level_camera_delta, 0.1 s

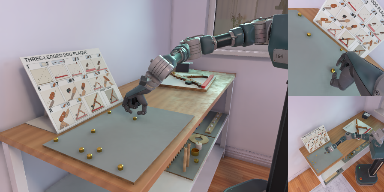R -36 339 806, 1 100 0, -88 1 47, 12, tips 17 28 107, 18 66 108, 6 43 74, -10 40 66, -21 39 60. Base. Camera 368, 0 31 95, 100 0 0

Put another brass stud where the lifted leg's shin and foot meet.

R501500501t500499499i500500500m500500500r500500500l500500500 B500500500
